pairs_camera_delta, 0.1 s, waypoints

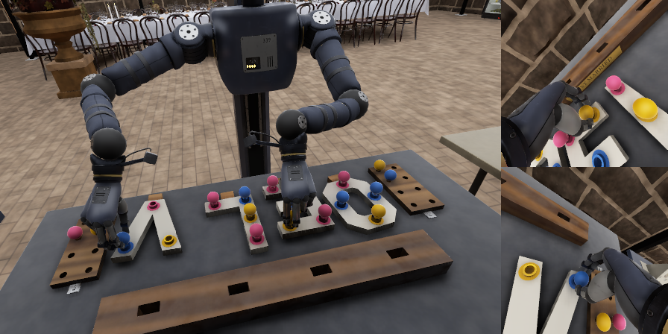R -308 167 649, 6 82 57, -8 57 -82, 25, tips 15 27 124, 24 68 125, 6 66 124, -10 43 56, -22 42 51. L 96 119 674, 6 82 57, -1 -57 82, 24, tips 14 -27 124, 24 -65 125, 6 -67 125, -10 -43 56, -22 -42 50. Base. Camera 553, -6 -82 -57

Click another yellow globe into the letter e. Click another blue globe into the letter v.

R: position x=+0 y=+7 z=+5 rotation rx=+0.0 ry=+0.6 rz=+0.3 grip=-1 thumb thumb_x=+0 thumb_y=-1 thumb_z=+0 index index_x=+0 index_y=+1 index_z=+0 middle middle_x=+0 middle_y=+1 middle_z=+0 ring ring_x=+0 ring_y=+0 ring_z=+1 little little_x=+0 little_y=+0 little_z=+0 | L: position x=+0 y=+5 z=+3 rotation rx=+0.1 ry=-0.3 rz=+0.4 grip=-13 thumb thumb_x=+0 thumb_y=+1 thumb_z=+0 index index_x=+0 index_y=-1 index_z=+0 middle middle_x=+0 middle_y=-1 middle_z=+0 ring ring_x=+0 ring_y=+0 ring_z=+0 little little_x=+0 little_y=+0 little_z=+0 | base forward=+0 left=+0 turn_left=+0.0
